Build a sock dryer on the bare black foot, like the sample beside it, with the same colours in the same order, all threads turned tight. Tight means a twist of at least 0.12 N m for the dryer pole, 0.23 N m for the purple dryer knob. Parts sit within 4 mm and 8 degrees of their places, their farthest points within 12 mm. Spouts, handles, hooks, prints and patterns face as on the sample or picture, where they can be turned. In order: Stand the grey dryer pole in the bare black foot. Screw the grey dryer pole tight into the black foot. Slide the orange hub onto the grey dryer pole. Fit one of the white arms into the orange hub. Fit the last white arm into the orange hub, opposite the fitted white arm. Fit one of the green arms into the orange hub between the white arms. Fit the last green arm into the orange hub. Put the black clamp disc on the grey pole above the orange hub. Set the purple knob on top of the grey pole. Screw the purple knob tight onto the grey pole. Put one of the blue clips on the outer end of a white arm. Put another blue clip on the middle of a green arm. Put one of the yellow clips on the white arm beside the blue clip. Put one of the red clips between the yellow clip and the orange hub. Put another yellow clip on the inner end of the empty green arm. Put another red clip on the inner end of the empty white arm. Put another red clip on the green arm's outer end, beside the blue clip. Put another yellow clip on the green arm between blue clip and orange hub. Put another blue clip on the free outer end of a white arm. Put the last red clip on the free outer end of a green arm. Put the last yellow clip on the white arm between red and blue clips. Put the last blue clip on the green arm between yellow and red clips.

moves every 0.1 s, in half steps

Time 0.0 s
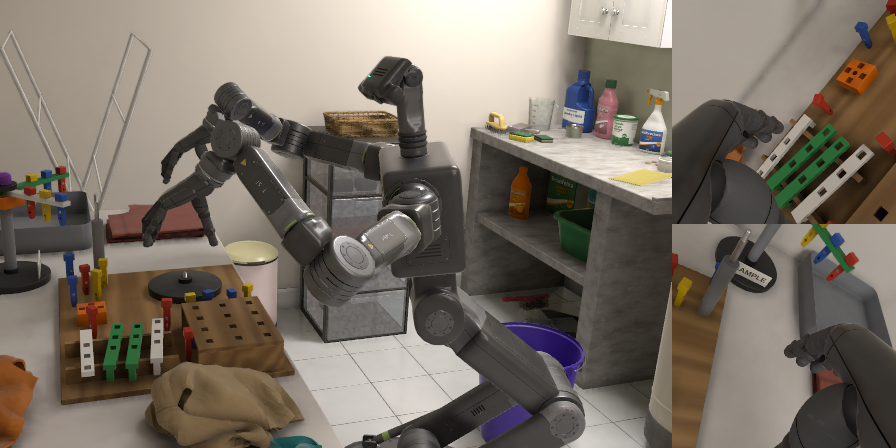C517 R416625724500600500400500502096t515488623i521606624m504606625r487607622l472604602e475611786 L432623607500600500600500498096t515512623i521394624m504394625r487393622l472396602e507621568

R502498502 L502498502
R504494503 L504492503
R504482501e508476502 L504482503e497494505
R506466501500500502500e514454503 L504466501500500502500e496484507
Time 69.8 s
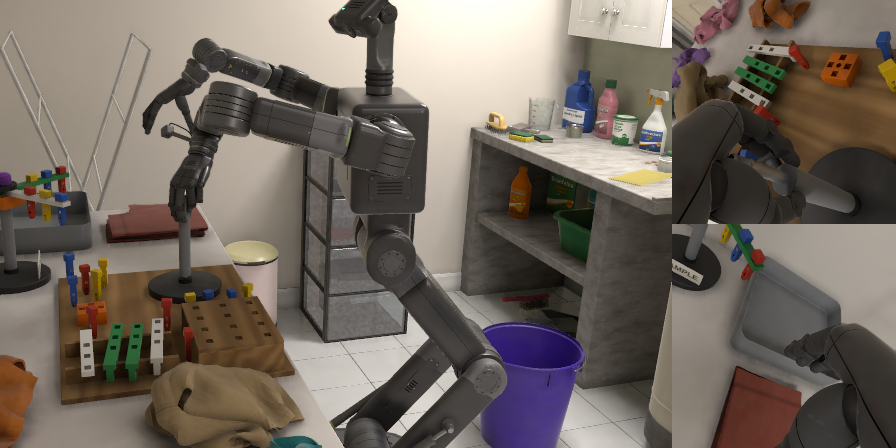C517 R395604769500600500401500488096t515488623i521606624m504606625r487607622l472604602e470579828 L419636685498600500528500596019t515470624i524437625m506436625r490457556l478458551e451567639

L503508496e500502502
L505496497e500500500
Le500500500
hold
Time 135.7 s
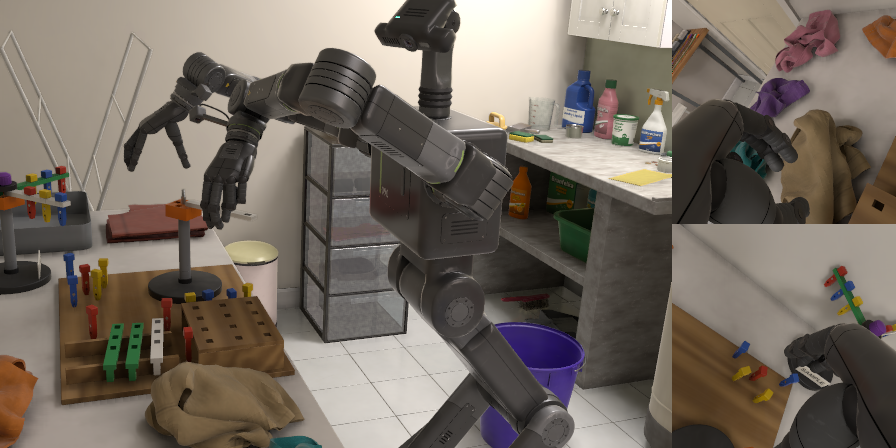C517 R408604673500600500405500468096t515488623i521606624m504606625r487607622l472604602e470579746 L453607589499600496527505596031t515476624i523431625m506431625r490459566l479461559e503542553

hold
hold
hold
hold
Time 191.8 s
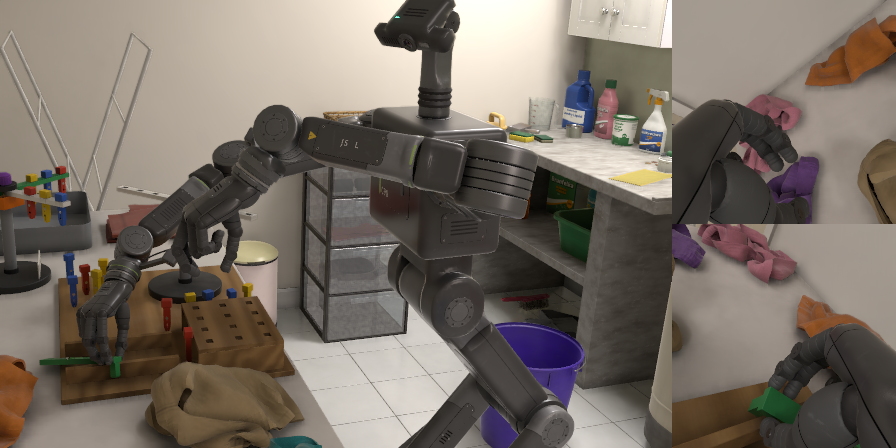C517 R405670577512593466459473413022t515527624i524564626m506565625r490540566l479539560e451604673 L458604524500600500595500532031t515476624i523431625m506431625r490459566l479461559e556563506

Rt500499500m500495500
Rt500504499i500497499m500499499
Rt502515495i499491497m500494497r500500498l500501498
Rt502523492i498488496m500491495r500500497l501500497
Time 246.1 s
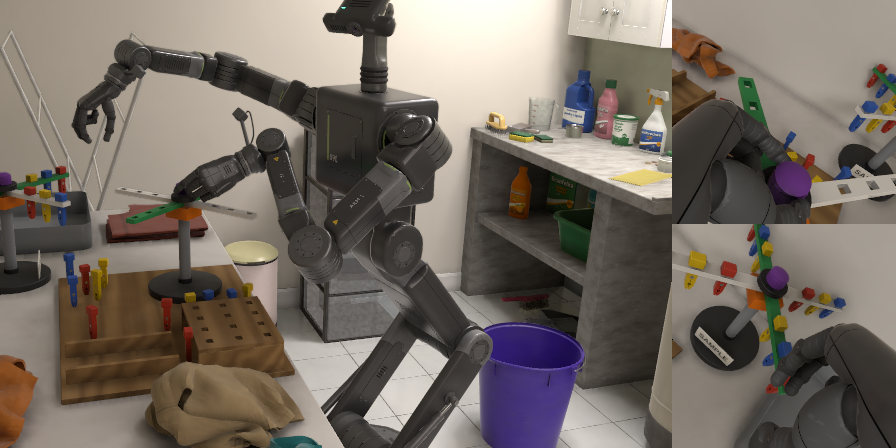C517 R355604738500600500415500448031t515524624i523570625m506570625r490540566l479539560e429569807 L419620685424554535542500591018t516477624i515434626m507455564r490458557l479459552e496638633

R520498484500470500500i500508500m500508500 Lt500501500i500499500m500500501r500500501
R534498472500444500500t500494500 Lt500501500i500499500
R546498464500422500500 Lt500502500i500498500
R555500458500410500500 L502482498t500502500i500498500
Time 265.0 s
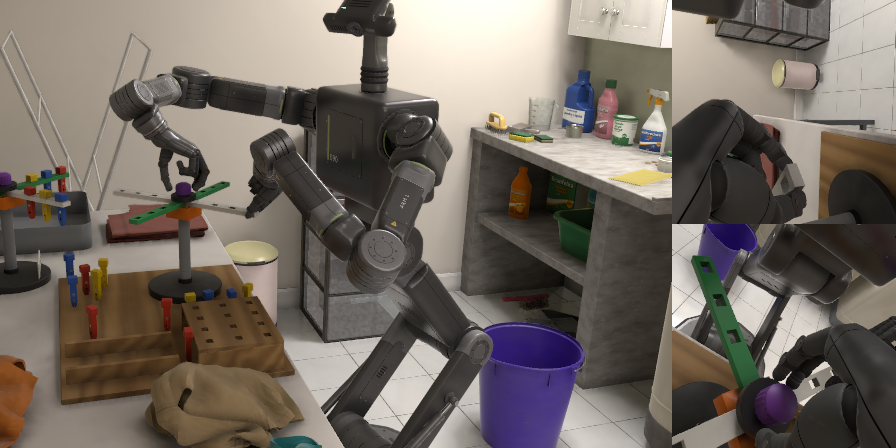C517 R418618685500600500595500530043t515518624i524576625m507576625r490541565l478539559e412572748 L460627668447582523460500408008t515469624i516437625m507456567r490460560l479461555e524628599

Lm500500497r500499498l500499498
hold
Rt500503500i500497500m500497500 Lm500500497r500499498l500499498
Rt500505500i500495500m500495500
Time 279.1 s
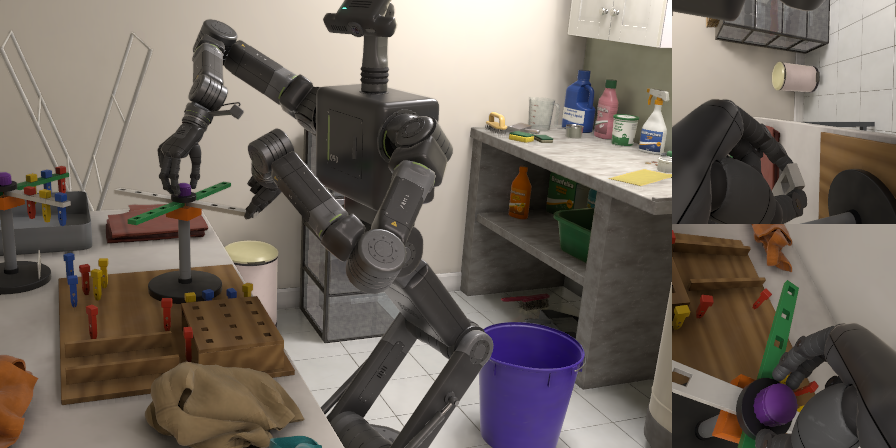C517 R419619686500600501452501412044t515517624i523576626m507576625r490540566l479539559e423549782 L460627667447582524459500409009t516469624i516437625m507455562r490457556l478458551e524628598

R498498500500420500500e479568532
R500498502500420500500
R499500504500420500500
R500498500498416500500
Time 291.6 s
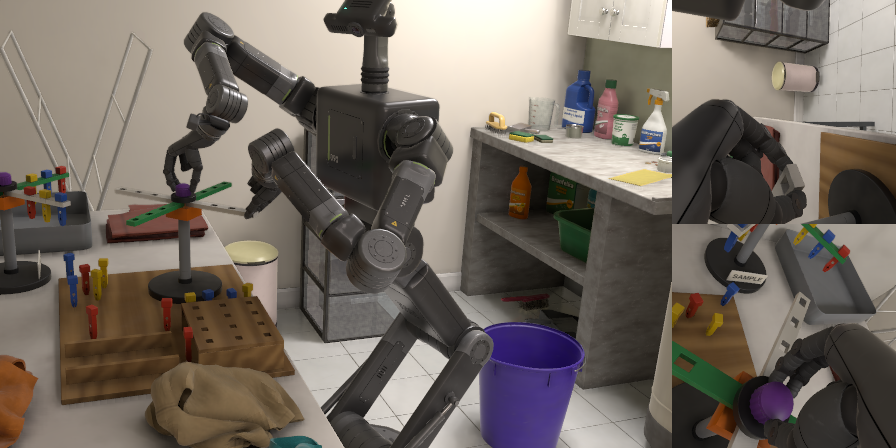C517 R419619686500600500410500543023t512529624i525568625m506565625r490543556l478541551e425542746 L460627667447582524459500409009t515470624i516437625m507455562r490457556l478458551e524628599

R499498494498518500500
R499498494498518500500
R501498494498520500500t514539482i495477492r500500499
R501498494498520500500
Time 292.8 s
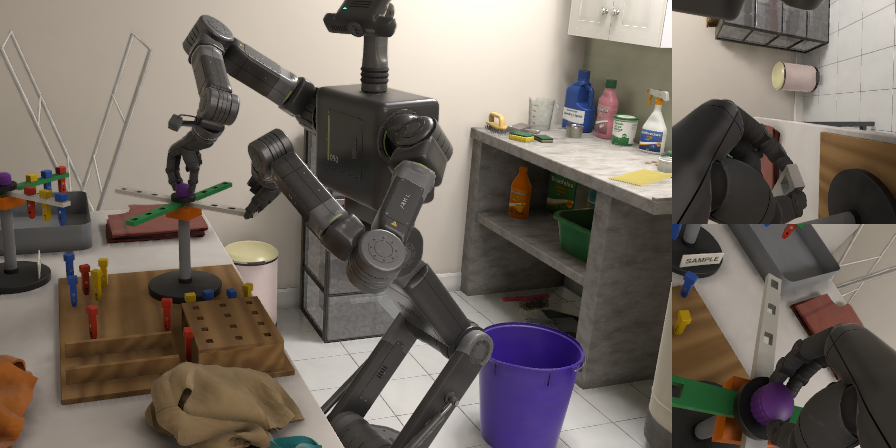C517 R419619686500600501426499567023t510529624i524568625m506566625r490543556l478541551e425543739 L460627667447582524459500409009t515470624i516437625m507455562r490457556l478458551e524628598

R501498496498508500500t520539480i496476491
R501498496498508500500
R501498496496508499500
R501498496496506499500
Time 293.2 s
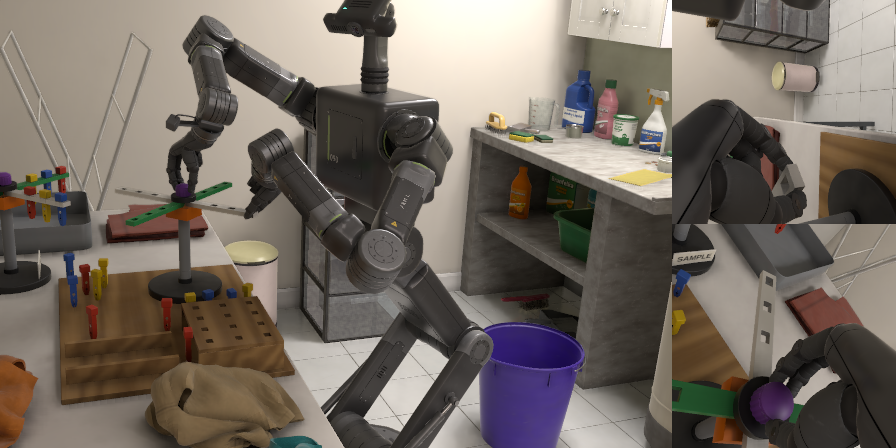C517 R419619686500600500429499571023t511529624i524568625m506566625r490543556l478541551e426543739 L460627667447582524459500409009t515470624i516437625m507455562r490457556l478458551e524628598

R499498496498506500500
R501498496498508500500
R501498496498508500500
R499498496498508500500
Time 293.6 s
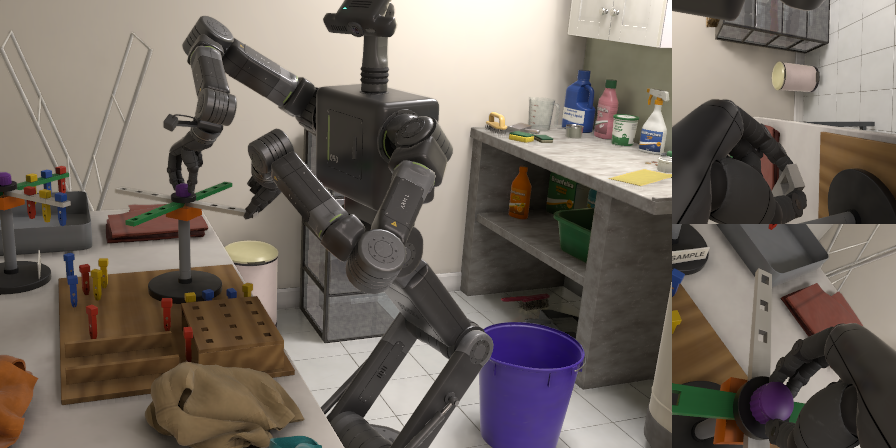C517 R419619686500600501432499573023t511529624i524568625m507566625r490543556l478541551e426543738 L460627667447582524459500409009t515470624i516437625m507455562r490457556l478458551e524628598

R499498496498508500500
R501498496496508499500
R501498496496508499500
R499498496498508500500
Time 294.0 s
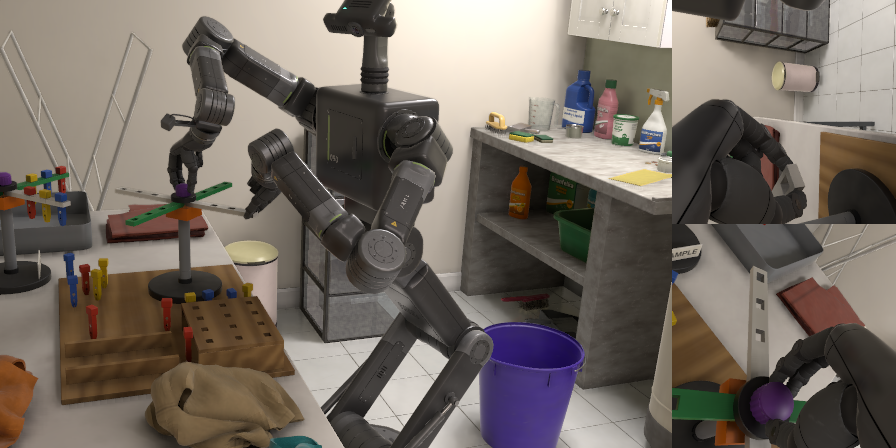C517 R419619686500600500435499576023t511529624i524568625m507566625r490543556l478541551e426544738 L460627667447582524459500409009t515470624i516437625m507455562r490457556l478458551e524628598

R501498496498506500500
hold
hold
R502498500500500500500
hold
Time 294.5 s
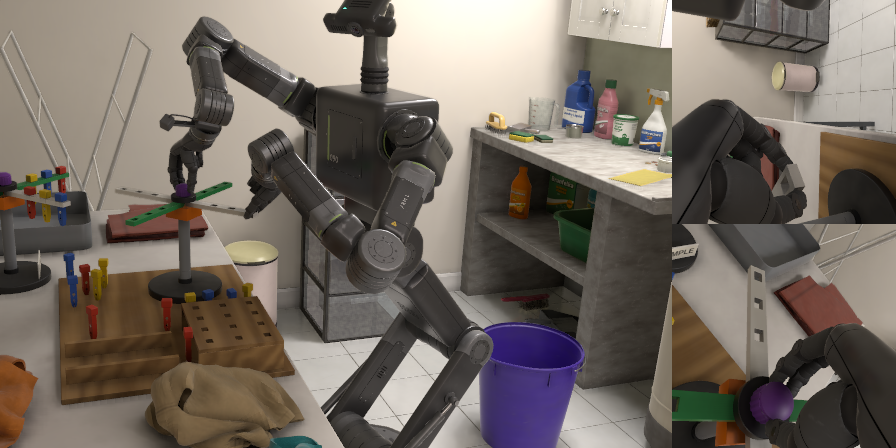C517 R419619686499600501437499577023t511529624i524568625m507566625r490543556l478541551e426544737 L460627667447582524459500409009t515470624i516437625m507455562r490457556l478458551e524628598

Ri496475490m498479490
hold
R502498502500500500500i496474490m500481491
Rm502484492
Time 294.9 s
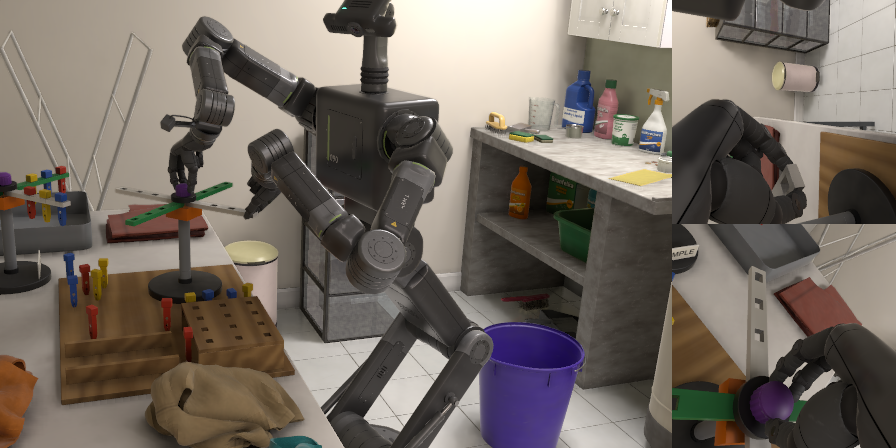C517 R420619686499600502436498577022t512529624i525568625m504563625r490543556l478541551e426544737 L460627667447582524459500409009t515470624i516437625m507455562r490457556l478458551e524628598

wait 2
Rt516538482
R498498498498502500500t509519494i497487496m500492497
R497498495496504499500t500499500i500500501m500500501
R497498495494506499500i500501500m500501500
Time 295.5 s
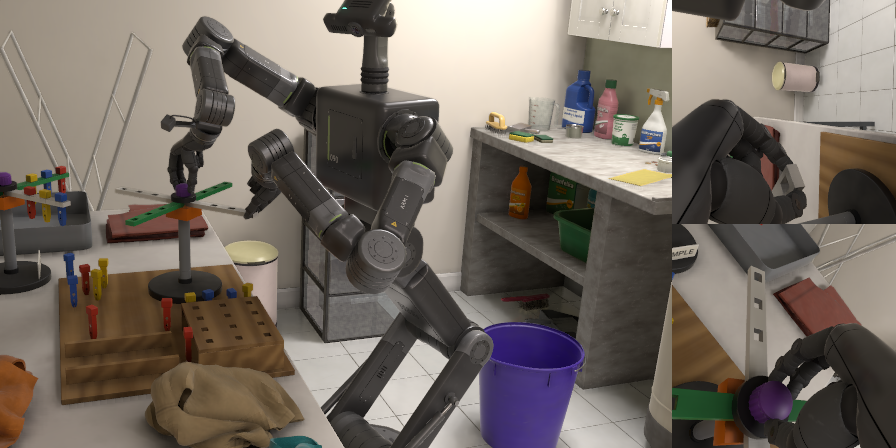C517 R420619686499600501436498577024t512528624i525569626m506565625r490543556l478541551e426544737 L460627667447582524459500409009t515470624i516437625m507455562r490457556l478458551e524628598

Rt502499500i500501500m500501499
Rt502499500i500502499m500501499
Rt502497500i500503500m500502500
Rt502490500i499509500m501508500r500498503l501498502
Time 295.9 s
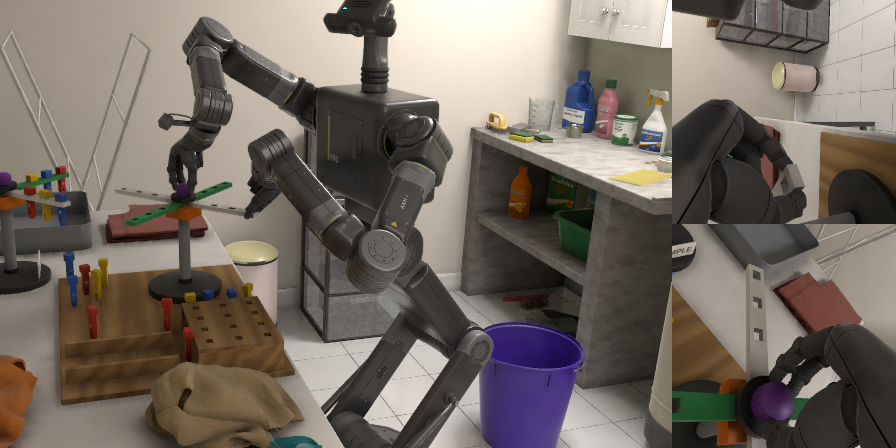C517 R420619685500600500438500579030t513525624i526572625m505568625r490543556l478541551e426544737 L460627667447582524459500409009t515470624i516437625m507455562r490457556l478458551e524628599

Rt502490500i498507500m501510500r500498506l500498505
R500498500t501494501i498503500m501509500r500498506l500499504
Rt501499501i499498500m500502500r500500502
Rt501501500r500500502l501500502
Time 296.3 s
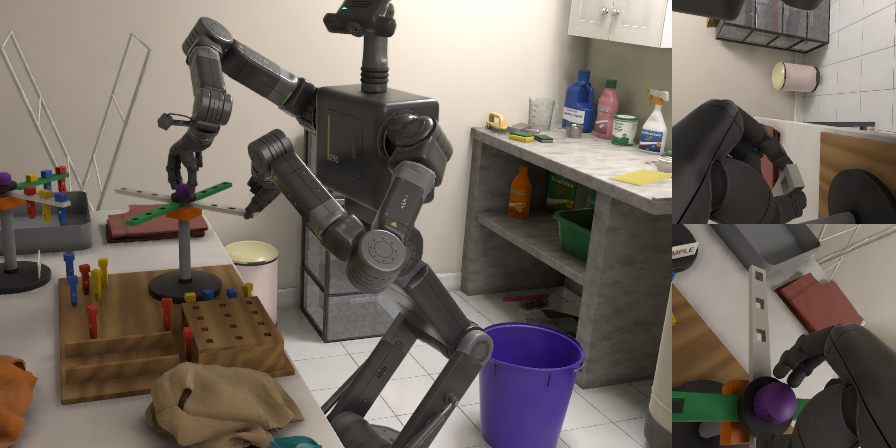C517 R419619685500600500438500578046t514517625i524578626m506578625r490540562l478540555e426544737 L460627667447582524459500409009t515470624i516437625m507455562r490457556l478458551e524628599

Rm500498500r500500502
R502484502r500499503l500500502e508486502
R502462502r500500502l500500502e522466504
R502458502r500500502e524464505
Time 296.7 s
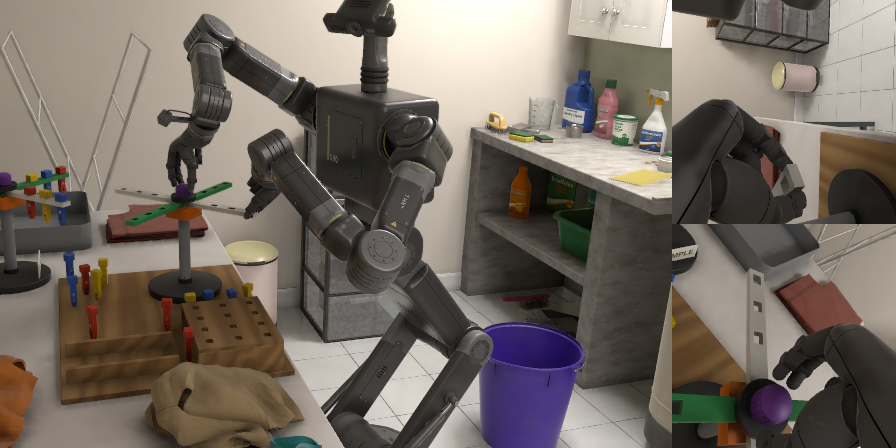C517 R419616685500600499438500578044t515518624i524576626m506576625r490540565l478539558e427541738 L460627667448582524459500409009t515470624i516437625m507455562r490457556l478458551e524628599

R504476503l500500502e514480503
hold
hold
hold
hold
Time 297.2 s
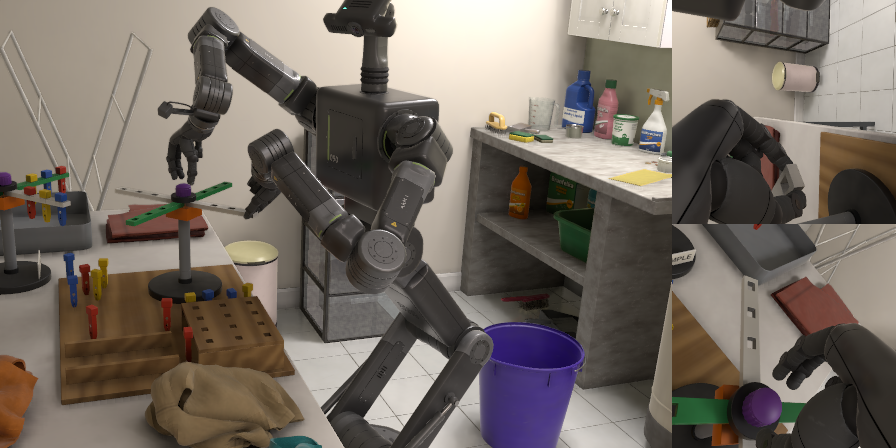C517 R419613685500600499438500578044t515518624i524576626m506576625r490540566l478539560e429538738 L460627667447582524459500409009t515470624i516437625m507455562r490457556l478458551e524628599

L497498493500504500500t502486496i501512496
L495498487500508500500t502483495i502515495
Li502516495
hold
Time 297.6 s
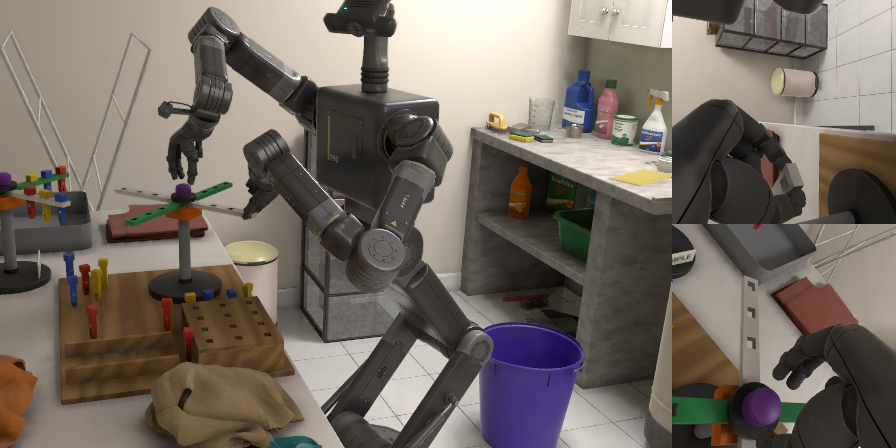C517 R419613685500600499438500578044t515518624i524576626m506576625r490540566l478539560e429538738 L459627665448582526456500410008t515468624i515437625m507455562r490457556l478458551e524628598

hold
hold
R482486517500492498500 Lt501492498i501509498
R458474534498484498500 L500498500t500500499i500501500
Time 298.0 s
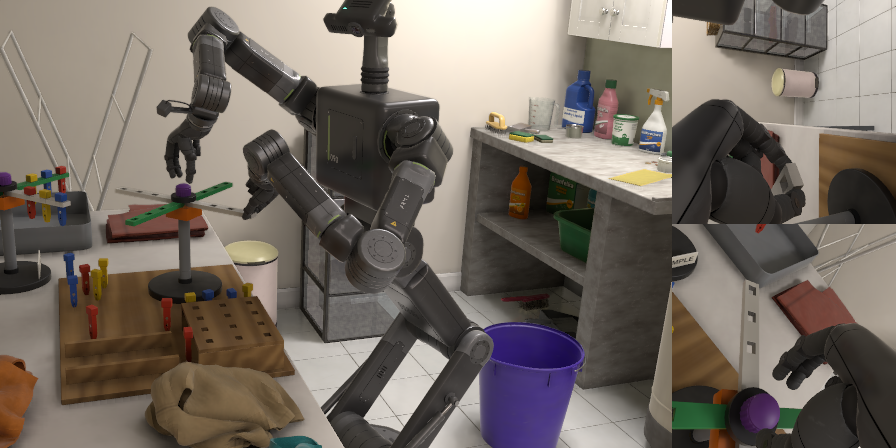C517 R417612686501600500435501576044t515518624i524576626m506576625r490540566l478539560e429538739 L459627665448582526455500410008t515468624i515436626m507455562r490457556l478458551e524628598

R431460557498472498500 Lt500501500i500499500
R412454574498460498500 L500494502t500502500i500499500
R397456583496450499500e491506637 L502476502t500502500i500499499
R393466586496444501500e495520644 L499454504t500503500i500498499
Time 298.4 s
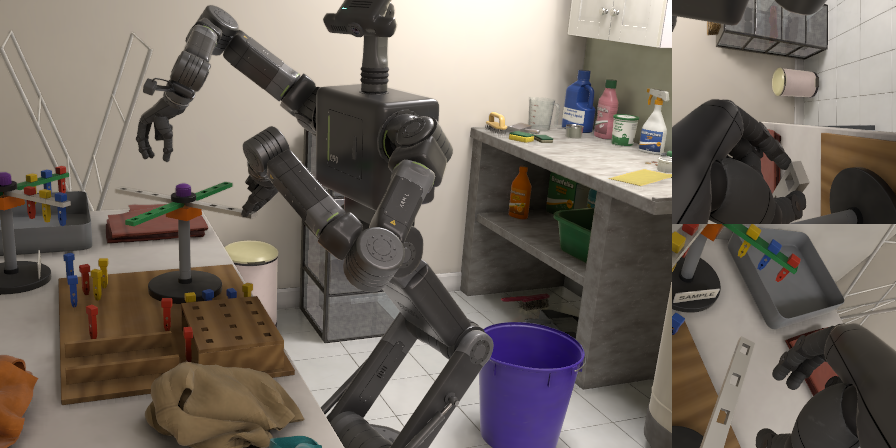C517 R399604701503600498416503554044t515518624i524576626m506576625r490540566l478539560e426538762 L459624665448582526456500410012t515471624i515433625m507455562r490457556l478458551e523627598

R390482588495432503500e498540649 L498440502498502500500t500506500i500495499m500501504r500502503l500501503
R389498586497424505500e496574650 L495444497496506497500t500506500i500496500m500502507r500501503
R388508588497416505500e503598647 L483478482492516490500m500501508r500502506l501502506
R392512590499414506500e515598629 L470516465485528485500m500500506r500501504
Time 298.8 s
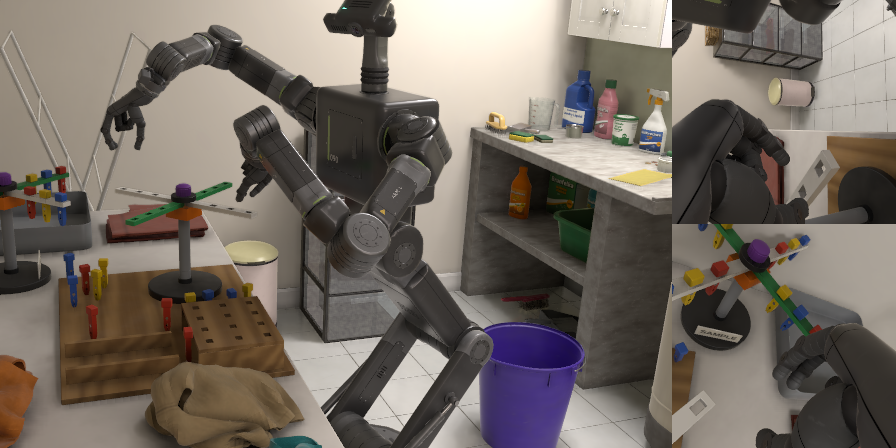C517 R379603716502600497401503511044t515518624i524576626m506576625r490540566l478539560e426551792 L457616663452584526451499413019t515476624i515429625m507457569r490458560l478460555e516620598

R401508588501418506500 L467536440481540482500m499500505r500500503l500500503e458464506
R410502584503424507500 L476536420479548482500m499500502r500500502l500500502e467440493
R429498569503438505500 L489550414479548482500m500500502r500500502e483430482
R448496553503452505500 L499576424481542482500r500500502e493436482
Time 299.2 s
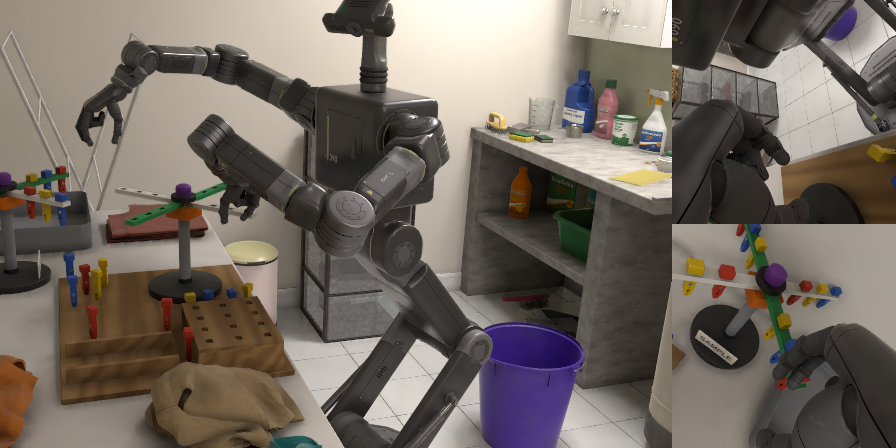C517 R359604735501600499410500456044t515518624i524576626m506576625r490540566l478539560e430564807 L452627648474593525424496435020t515477624i515429625m506457573r490459564l478461559e509610597

R471494533504470503500 L506600442485536483500r500500502l501500501e497454487
R489496514502486502500 L506610460488528487500r500501501e491470496
L504596480493518493500r500501501e489492504
L501572496497510495500e492508509
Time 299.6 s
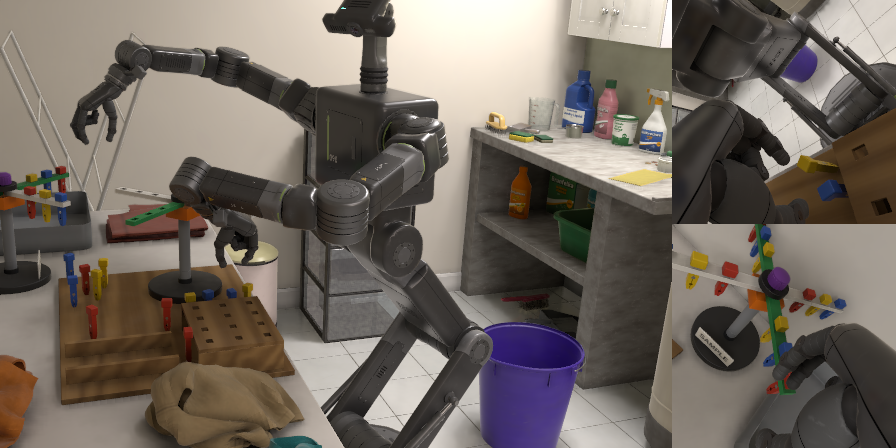C517 R356604738500600500415500447044t515518624i524576626m506576625r490540566l478539560e430566808 L453648641486596523414500449020t515477624i515429625m507457574r490460566l479461559e508604596

L501540504
hold
L502500500
hold
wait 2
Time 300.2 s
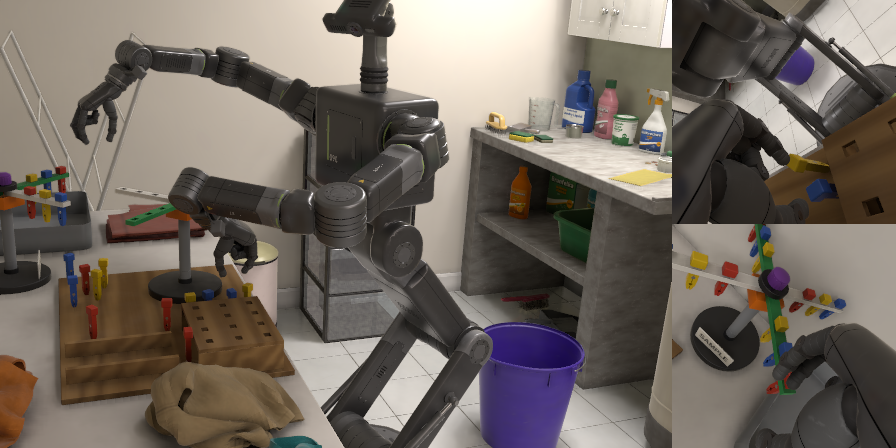C517 R356604738500600500415500448044t515518624i524576626m506576625r490540566l478539560e430566808 L453652641487597522413500450020t515477624i515429625m507457574r490460566l479461559e507605597

hold
L502498498
R505496497
hold
L504498499
hold
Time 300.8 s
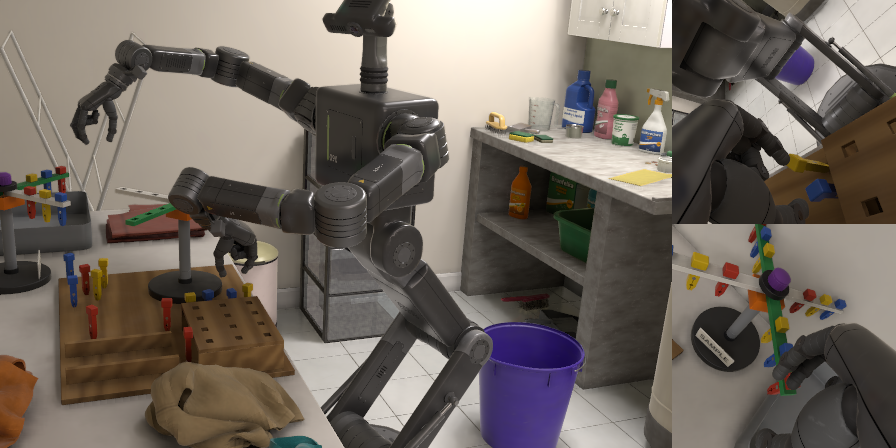C517 R356604738500600500415500448044t515518624i524576626m506576625r490540566l478539560e430566808 L453651641487597522413500450020t515477624i515429625m507457574r490460566l479461559e507605597

hold
L501514504t500501500i500499500
L498532508t501496500i501504500r500500499
L498546510t501499500i500501500r499500500
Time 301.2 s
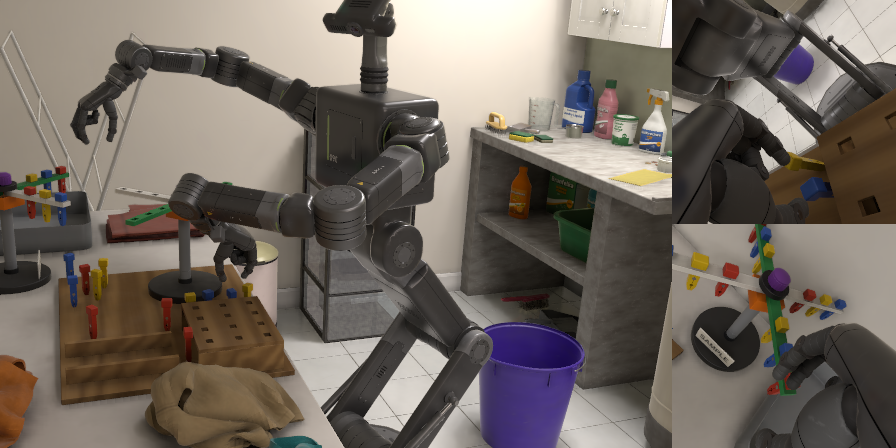C517 R356604738500600500415500448044t515518624i524576626m506576625r490540566l478539560e430566808 L452656642487597522413500450017t515475624i516430625m507457574r490460566l479461559e507607598

L498550510t501497500i500503500r499500500
L498544510t501491498i501509498m500500498r500500498l500500498
L498536510t500499500i500502500m500499500r501500500l500501500
L499520504t499503501i499497501m500500501l500500501
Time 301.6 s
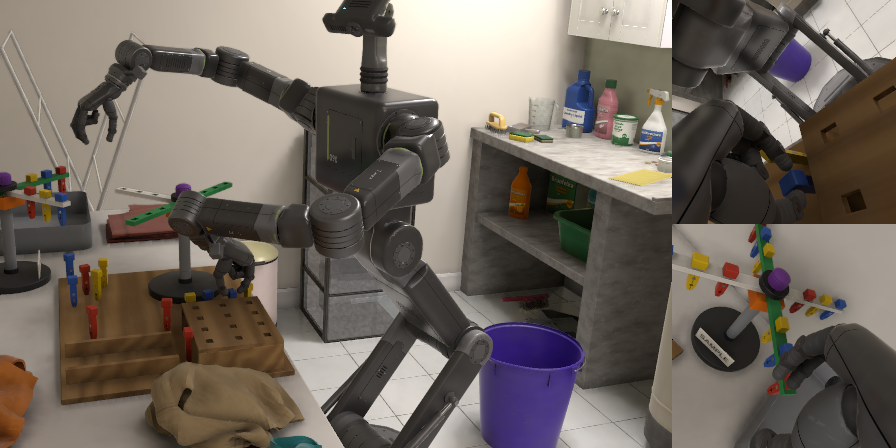C517 R356604738500600500415500448044t515518624i524576626m506576625r490540566l478539560e430566808 L452665644487597522413500450011t516471623i516434625m507456573r490460565l479461559e506612600

Lr500500501
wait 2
Lt500501500
Lt500494500i500506500
hold
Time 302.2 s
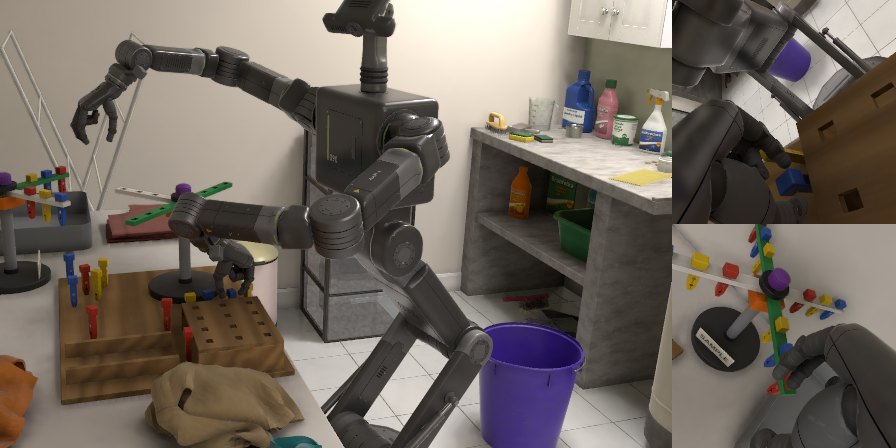C517 R356604738500600500415500448044t515518624i524576626m506576625r490540566l478539560e430566808 L451665644487597522413500450015t515474624i515432626m507457574r490460566l479461560e506612600

Li500507500
Lt500496500i501507500
Lt500496500i501506500
L502498500t500496500i501507500
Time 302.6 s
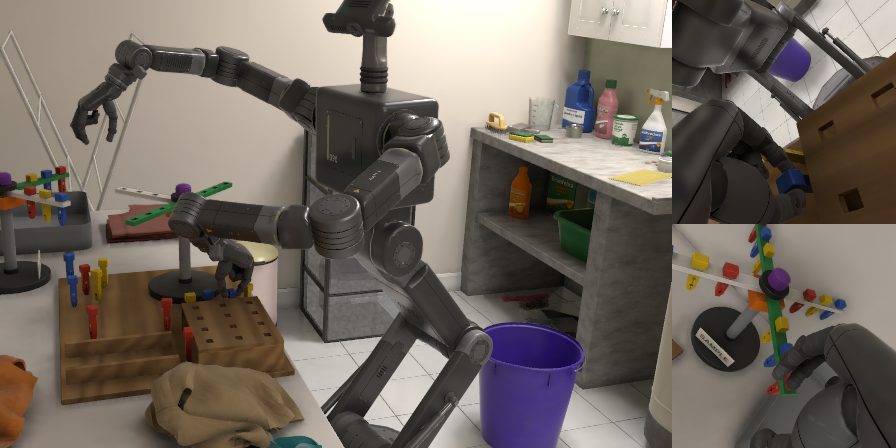C517 R356604738500600500415500448044t515518624i524576626m506576625r490540566l478539560e430566808 L451665644487597522413500450006t515469625i516440626m507457574r490460566l479461560e506612600

Lt501496499i501506498l500500499
Lt501489496i502512495m500500497r500499498l500500498
Lt502482494i503516493r500500497l501500497
Lt502482494m500500497r500500497
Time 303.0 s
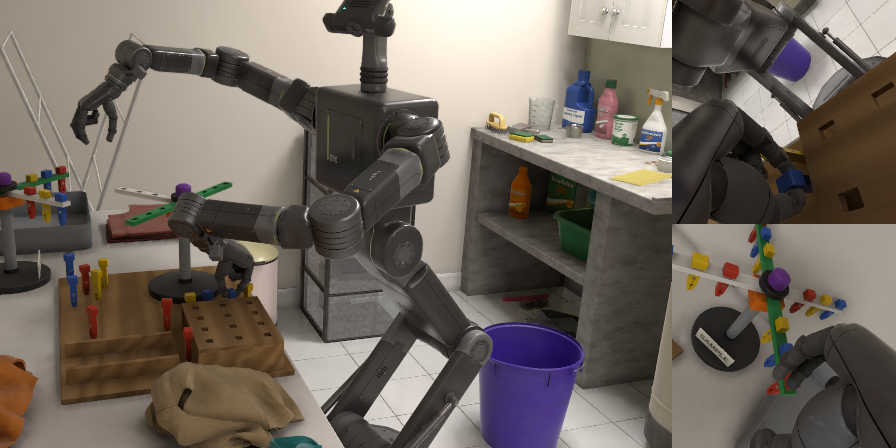C517 R356604738500600500415500448044t515518624i524576626m506576625r490540566l478539560e430566808 L451665644487597522413500450004t515468624i517442625m507457572r490460563l479461557e506612600

L502484498t502482494i503517494m500500497r500500497l501499497
L502458498m500500497r500500497
L499426504501492496500m500500497r500500497l500500498e496466491
L493400513504478491500m500500497r500500497l500500498e489456492
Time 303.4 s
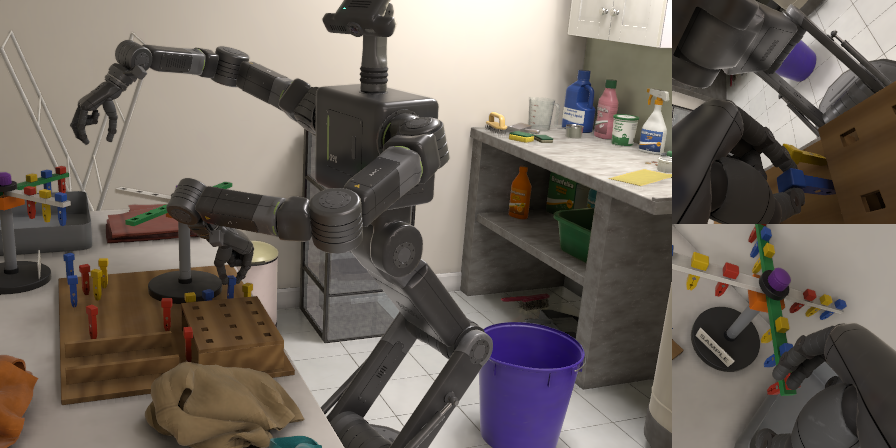C517 R356604737500600500415500448044t515518624i524576626m506576625r490540566l478539560e430566808 L451657644487597522414501449003t515467624i518442626m507457568r490460560l479460555e505609599

L487380516506470483500e482452498
L482366517506468479500m500500497r500499498l500499498e474448505
L487358516502472480500e472440507
L496358518497480485500e481434504
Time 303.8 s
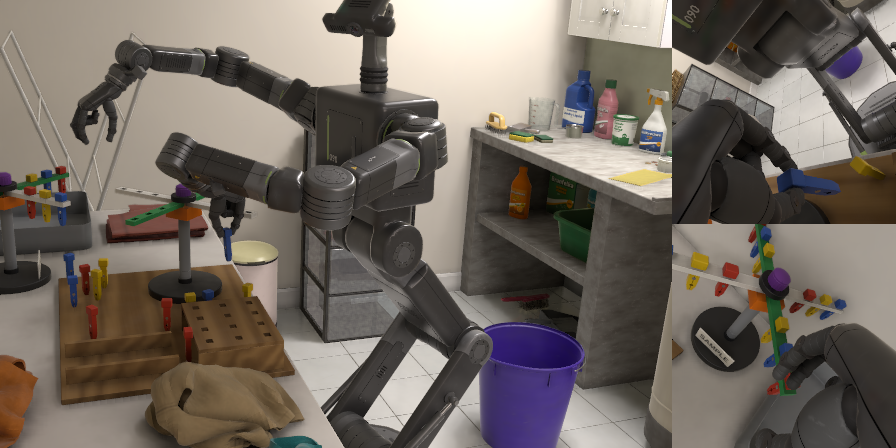C517 R356604738500600500415500448044t515518624i524576626m506576625r490540566l478539560e430566808 L448628648496597523429513431003t515467624i518442626m507457565r490459558l479459552e501598599

L516366532493478496500t504483495m500499498r499499498l500499498e497434493
R504496499500500500500 L537380561490466508500e527440477
L552406578490458518500
L552436576494460521500i501518493m500499499r500498500
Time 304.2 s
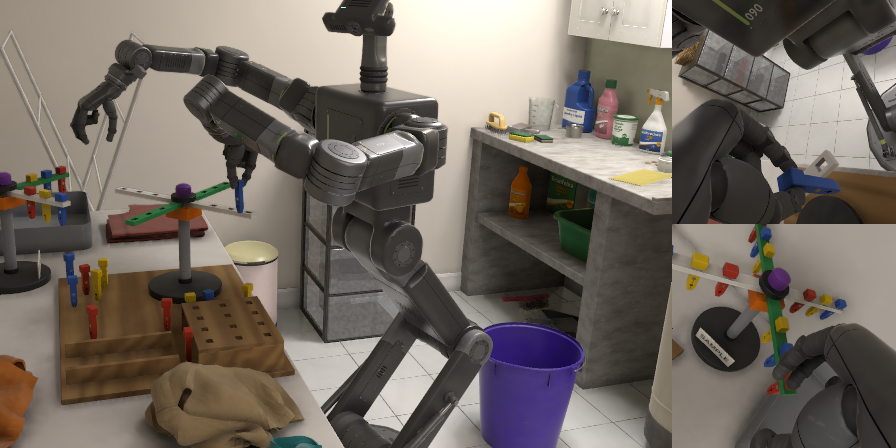C517 R356604738500600500415500448044t515518624i524576626m506576625r490540566l478539560e430565808 L454606660485598514446503416004t516467624i518442626m507456563r490458556l478458551e504585596

L539474559498468518500
L520512533500482510500
L508528512501492504500
L504520503502498502500
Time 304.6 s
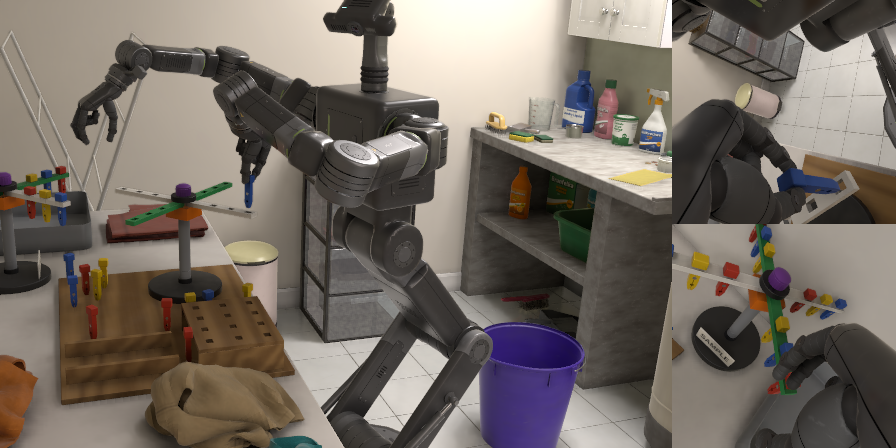C517 R356604738500600500415500448044t515518624i524576626m506576625r490540566l478539560e430565808 L458607666477597511457500410004t516467624i518442626m507455562r490457556l478458551e509585593

L502506498
hold
Lt504483494
L502498498502498500500
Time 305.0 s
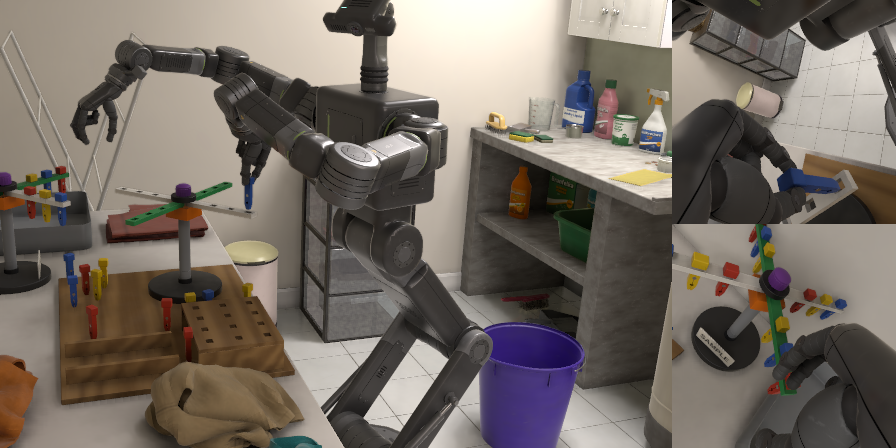C517 R356604738500600500415500448044t515518624i524576626m506576625r490540566l478539560e430565808 L458608666477597511457500410004t516467624i518442626m507455562r490457556l478458551e509586593

L502500498506490501500
L502500498508484502500e521502488
L504504499506488501500
L504506499
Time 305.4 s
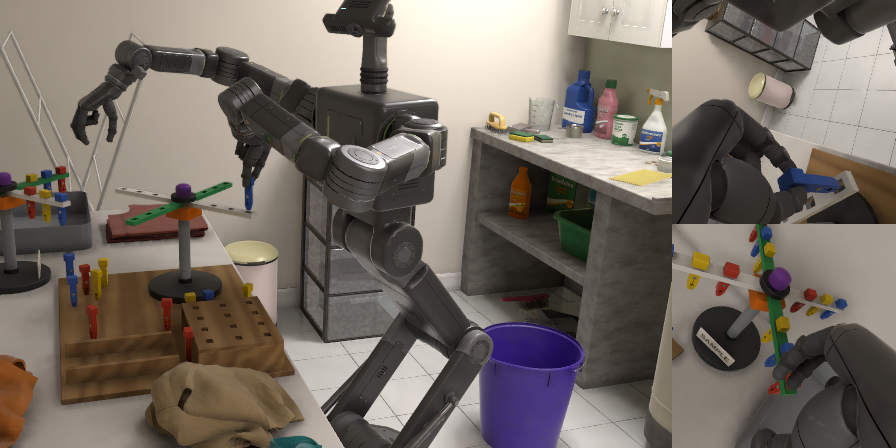C517 R356604737500600500415500448044t515518624i524576626m506576625r490540566l478539560e430566808 L458609666475596513464503407004t517467624i518442626m507455562r490457556l478458551e512587591

L504514501
L502522500
L502530500
L502538498
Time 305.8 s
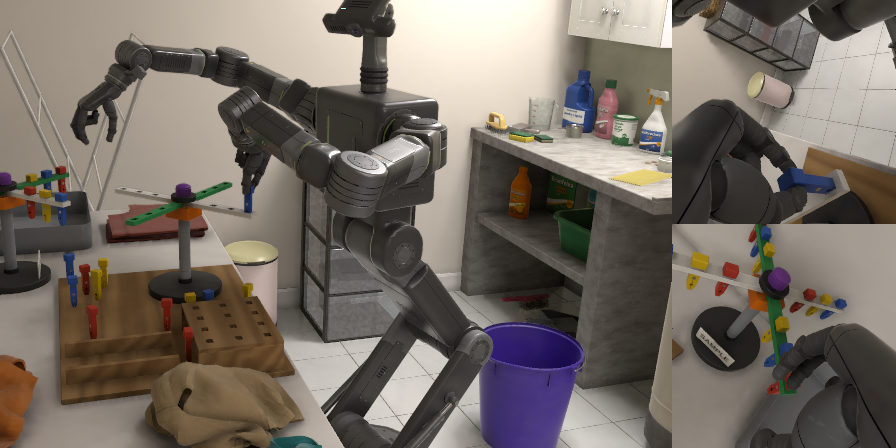C517 R356604738500600500415500448044t515518624i524576626m506576625r490540566l478539560e430566808 L458614666475596513464503407004t517467624i518442626m507455562r490457556l478458551e513589591

L502550498
L505558497
L504540499
L502516498
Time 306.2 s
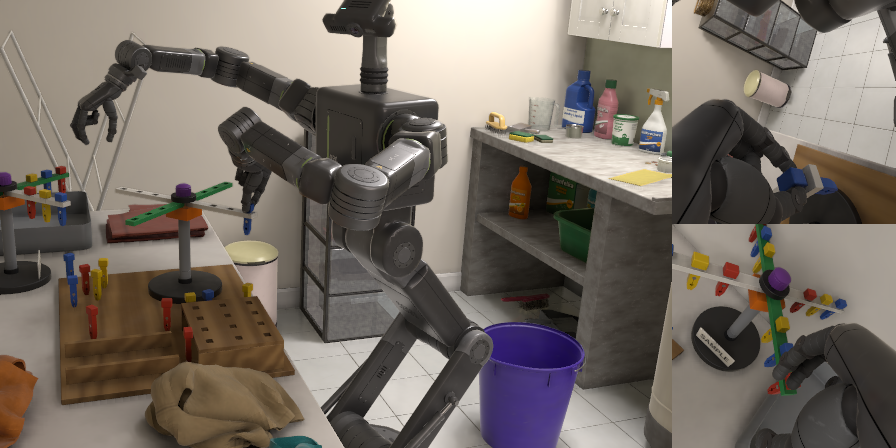C517 R356604738500600500415500448044t515518624i524576626m506576625r490540566l478539560e430566808 L458623666475596513464503407004t517467624i517441626m507455562r490457556l478458551e515595590

hold
hold
hold
Lt501491498i500509497
Lt501500500i500501500
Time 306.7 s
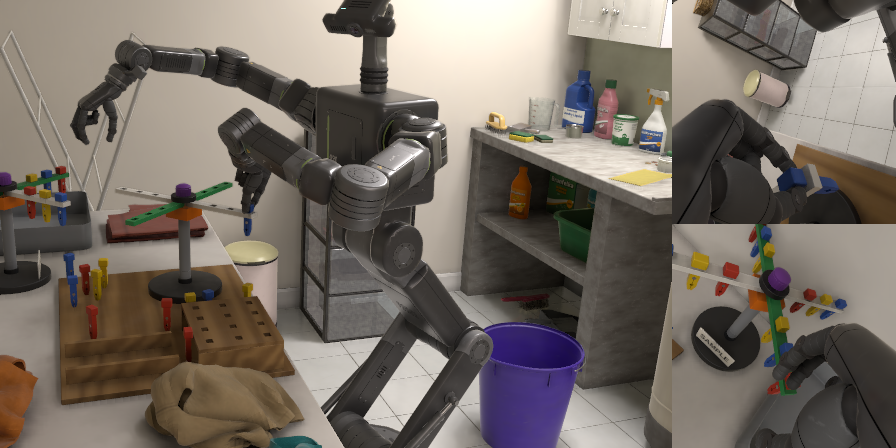C517 R356604738500600500415500448044t515518624i524576626m506576625r490540566l478539560e430566808 L458623666475596513464503407004t517467624i517441626m507455562r490457556l478458551e515595591

Lt500501500i500499500
Lt500501500i500499500
Lt500502500i500498500
Lt500502500i500498500
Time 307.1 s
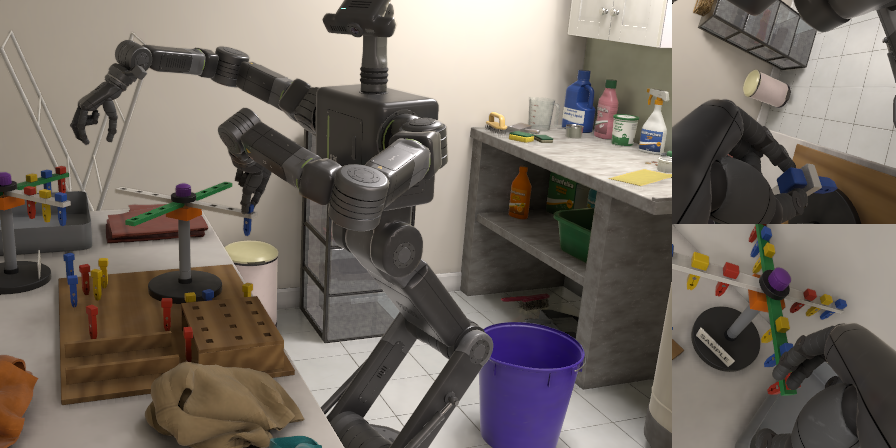C517 R356604737500600500415500448044t515518624i524576626m506576625r490540566l478539560e430566807 L458623666475596513464503407008t516469625i517439626m507455562r490457556l478458551e515595590

Lt500507500i500492499m500501504r500502503l500501503
Lt499505500i499493499m500502507r500501503
Lt499503500i498496500m500502507r500502506l501502506
Lt499500500i498499500m500500506r500500504l500501503
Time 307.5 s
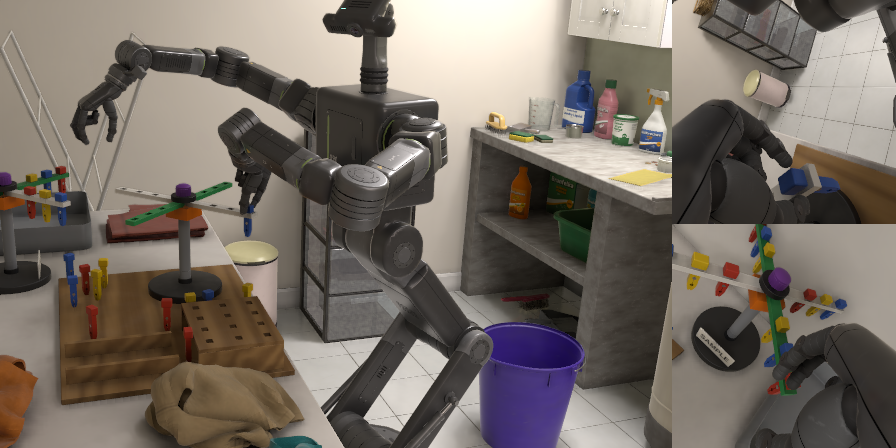C517 R356604737500600500415500448044t515518624i524576626m506576625r490540566l478539560e430566807 L458623666475596513464503407016t516475625i516432626m507457569r490458560l478460554e515595590

Lm500500505r500500503
Lm500500502r500500502l500500502
L504484499m499500502r500500502e500486498
L504460499e496474499
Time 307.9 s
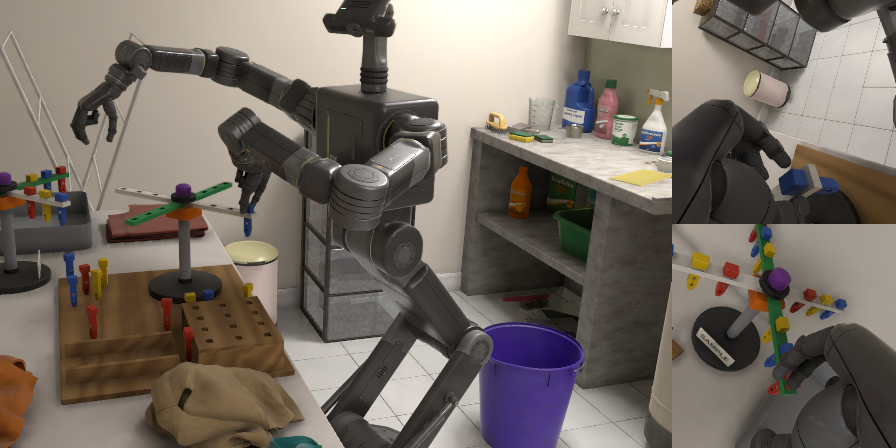C517 R356604737500600500415500448044t515518624i524576626m506576625r490540566l478539560e430566808 L458622666475596513464503407016t515475625i515432626m506457573r490459564l478460558e515594590

L498442498500498498500r500501501l501500502e489468502
L491438496501498496500r500501501e480468508
L475464485500486488500r500501501e482478509
L452504464500464480500e491494504
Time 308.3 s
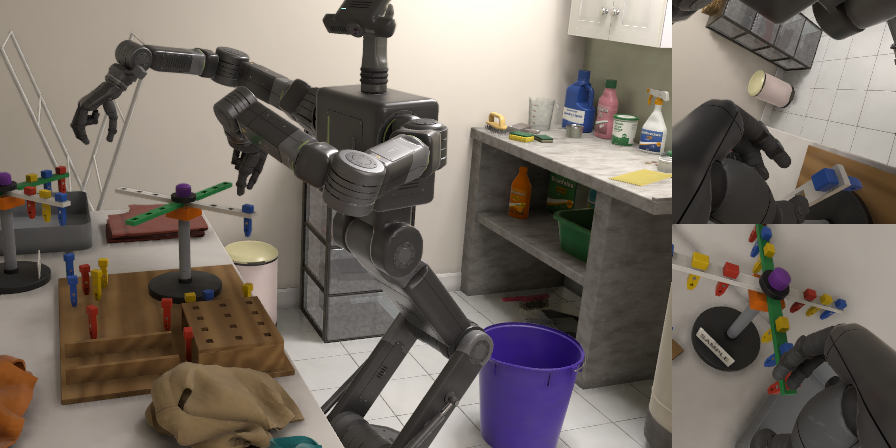C517 R356604738500600500415500448044t515518624i524576626m506576625r490540566l478539560e430566808 L455612665478597513467505406016t515474625i515431626m506457574r490459565l479460559e512588591

L441548441501440474500e509510496
L441580427501422476500e534522484
L452598425500414480500e545526481
L461610429497410483500
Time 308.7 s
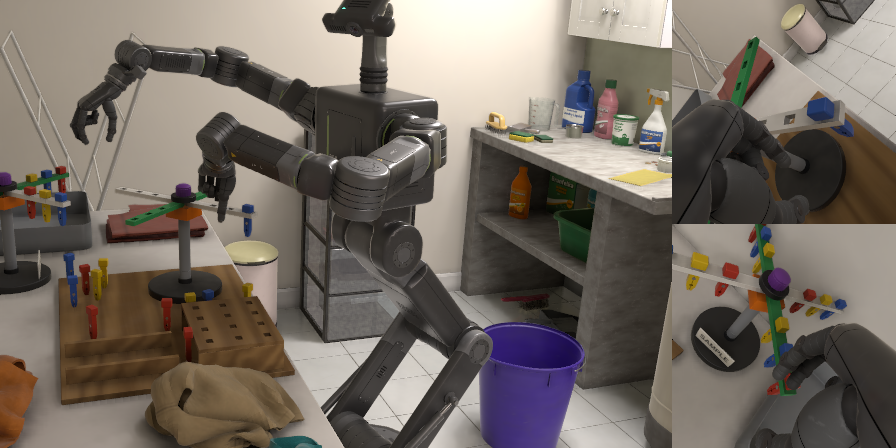C517 R356604737500600500415500448044t515518624i524576626m506576625r490540566l478539560e430566808 L444626652491599506517507402016t515474625i515431626m506457574r490460566l479460559e516592589

L471608443497418485500
L482592460496432489500
L493572476495454493500
R502498500 L498556487496474497500
